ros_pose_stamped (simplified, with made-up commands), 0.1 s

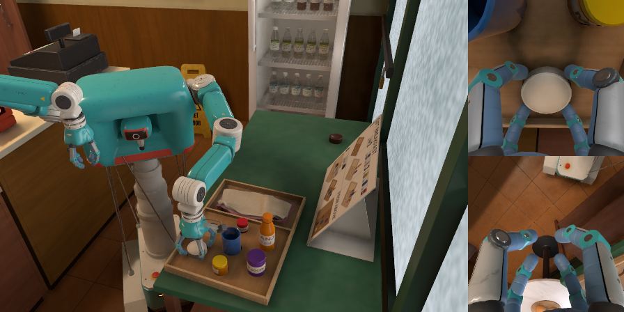R 329 -164 221, 0 -1 -100, 54 84 -1, 32, tips 0 -22 123, 23 0 123, 0 23 123, -23 0 123. L 605 117 30, 0 1 -100, 99 14 0, 59, tips 0 36 123, 36 0 123, 0 -36 123, -37 0 123. Base. Camera 1353 46 841, -81 21 -55, 27 96 -3
right_pose: {position: {x: 0.3294, y: -0.1639, z: 0.2209}, orientation: {x: 0.282, y: 0.959, z: -0.004, w: 0.001}}
right_gripper: {position: 0.0323}
right_thumb: {thumb_x: 0.0000, thumb_y: -0.0225, thumb_z: 0.1228}
right_index: {index_x: 0.0230, index_y: 0.0000, index_z: 0.1230}
right_middle: {middle_x: 0.0000, middle_y: 0.0232, middle_z: 0.1232}
right_ring: {ring_x: -0.0229, ring_y: 0.0000, ring_z: 0.1228}
left_pose: {position: {x: 0.6051, y: 0.1173, z: 0.0303}, orientation: {x: -0.657, y: -0.753, z: -0.003, w: 0.003}}
left_gripper: {position: 0.0593}
left_thumb: {thumb_x: 0.0000, thumb_y: 0.0365, thumb_z: 0.1229}
left_index: {index_x: 0.0359, index_y: 0.0000, index_z: 0.1227}
left_middle: {middle_x: 0.0000, middle_y: -0.0363, middle_z: 0.1230}
left_ring: {ring_x: -0.0366, ring_y: 0.0000, ring_z: 0.1231}
base: {forward: 0.0000, left: 0.0000, turn_left: 0.000}

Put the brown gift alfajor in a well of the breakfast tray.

right_pose: {position: {x: 0.3294, y: -0.1639, z: 0.2210}, orientation: {x: 0.282, y: 0.959, z: -0.004, w: 0.002}}
right_gripper: {position: 0.0324}
right_index: {index_x: 0.0235, index_y: 0.0000, index_z: 0.1236}
right_middle: {middle_x: 0.0000, middle_y: 0.0231, middle_z: 0.1233}
right_ring: {ring_x: -0.0235, ring_y: 0.0000, ring_z: 0.1229}
left_pose: {position: {x: 0.6050, y: 0.1171, z: 0.0304}, orientation: {x: -0.658, y: -0.753, z: -0.003, w: 0.003}}
left_gripper: {position: 0.0606}
left_thumb: {thumb_x: 0.0000, thumb_y: 0.0375, thumb_z: 0.1229}
left_index: {index_x: 0.0368, index_y: 0.0000, index_z: 0.1227}
left_middle: {middle_x: 0.0000, middle_y: -0.0371, middle_z: 0.1230}
left_ring: {ring_x: -0.0376, ring_y: 0.0000, ring_z: 0.1231}
base: {forward: -0.0001, left: 0.0000, turn_left: 0.000}
